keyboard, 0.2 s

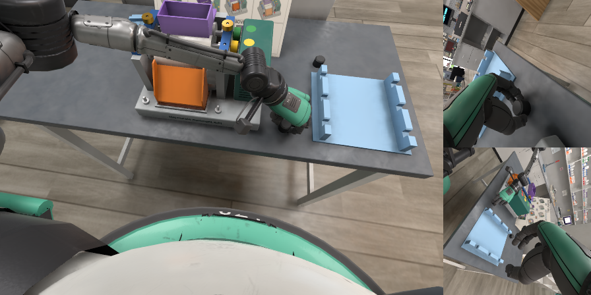R 521 175 149, 11 89 44, -95 -3 31, 38, tips 15 21 124, 24 73 125, 6 73 125, -10 40 66, -21 39 60. L 167 459 275, 12 96 27, -91 0 41, 24, tips 15 -26 124, 24 -65 126, 6 -65 125, -10 -40 61, -21 -40 55. Base. Head 9 60. Camera 1299, -1 91 41, 100 2 0

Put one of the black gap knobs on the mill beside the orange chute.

L> x15 ring 0 0 -3 little 0 0 -2
